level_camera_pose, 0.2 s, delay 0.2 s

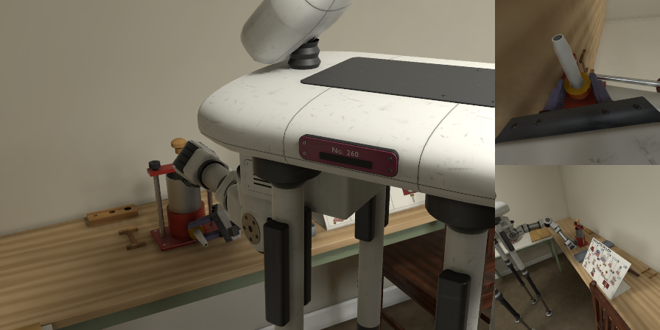R -194 842 1557, -94 34 10, -35 -92 -16, 45. Base. Camera 894, -2 38 93, 100 5 0
R451711639406534510465408484045 B500500500

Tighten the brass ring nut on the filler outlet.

R451710639406534510465408484060
